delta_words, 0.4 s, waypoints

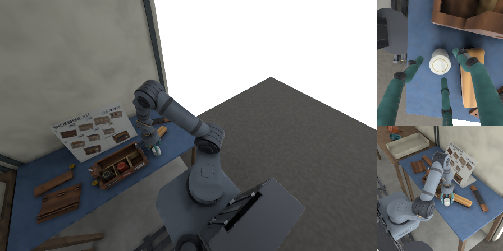R -233 812 417, 0 100 0, -100 0 0, 82. Base. Camera 879, 0 79 61, 100 0 0

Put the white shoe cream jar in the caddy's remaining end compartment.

R down 2 close 39
